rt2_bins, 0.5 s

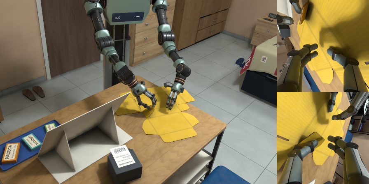R 730 -65 62, 47 53 -71, 47 53 71, 25, tips 0 -22 146, 12 21 147, -12 21 147. L 735 61 29, 48 -52 -70, -47 52 -71, 24, tips 0 20 144, 12 -21 147, -12 -21 147. Base. Camera 1807 -628 955, -76 34 -56, 36 93 7

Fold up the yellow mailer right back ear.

0 127 130 100 128 128 128 189 128 127 128 128 128 128 128 128 128 128 154 149 130 130 128 150 128 128 128 128 128 128 128 128 128 128 128 128
